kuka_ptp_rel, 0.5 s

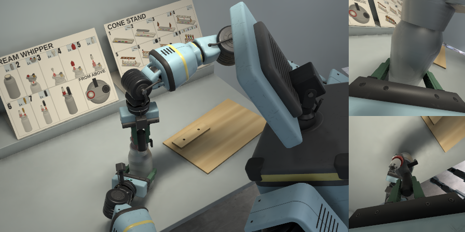R joints 138 6 -115 69 -59 80 107, 562 -27 232, 0 0 -100, -80 -60 0, 26. L joints 70 15 -52 65 116 -52 101, 583 -51 67, 7 -97 -24, -100 -7 0, 76. Torso joints 435. Base. Camera 24 937 1227, 31 -71 -64, -92 -39 -2

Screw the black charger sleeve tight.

R: PTP_REL {A1 -0.14, A2 -0.14, A3 0.09, A4 -0.31, A5 -0.07, A6 0.09, A7 -0.34}
R: GRIP(38.8)
L: PTP_REL {A1 -0.07, A2 0.06, A3 -0.01, A4 0.14, A5 -0.13, A6 0.22, A7 0.00}
L: GRIP(110.0)
